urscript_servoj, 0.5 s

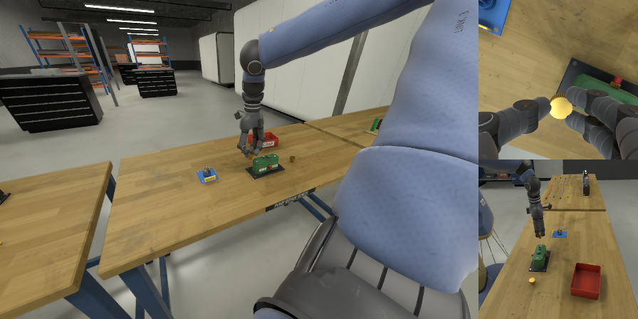R joints 2 134 -5 124 -60 33 -138, 509 -562 130, 1 -1 -100, -2 -100 1, 15, tips 0 -20 176, 15 18 178, -15 19 178. Torso joints 536. Camera 113 -74 474, 59 -62 -52, -73 -69 0
servoj([0.0346, 2.3381, -0.0843, 2.1679, -1.0514, 0.5757, -2.4077])
rq_move(229)
set_thumb([0.000, -0.020, 0.176])
set_index([0.015, 0.018, 0.178])
set_middle([-0.015, 0.019, 0.178])
set_torso([0.536])

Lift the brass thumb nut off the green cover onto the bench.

servoj([-0.1452, 2.2143, 0.1520, 2.2671, -1.1174, 0.4403, -1.5136])
rq_move(254)
set_thumb([0.000, -0.004, 0.169])
set_index([0.015, 0.005, 0.174])
set_middle([-0.015, 0.007, 0.173])
